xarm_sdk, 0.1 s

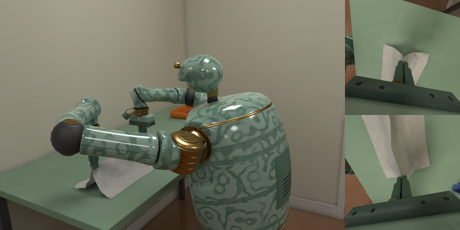R 513 -90 108, 1 -1 -100, 100 0 1, 2. L 506 218 110, 0 0 -100, 100 0 0, 2. Base. Camera -308 953 548, 52 -82 -24, -85 -52 -5
right.set_servo_cartesian([512.5, -89.6, 108.4, 179.5, 0.6, 89.8])
right.set_gripper_position(15)
left.set_servo_cartesian([506.5, 218.5, 109.5, -179.8, 0.2, 90.3])
left.set_gripper_position(14)
base.move(0.0, 0.0, 0.0)

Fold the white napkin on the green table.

right.set_servo_cartesian([493.4, -89.7, 137.8, 179.8, 0.6, 89.8])
right.set_gripper_position(0)
left.set_servo_cartesian([487.4, 218.3, 138.9, -179.3, 0.1, 90.2])
left.set_gripper_position(0)
base.move(0.0, 0.2, 0.0)
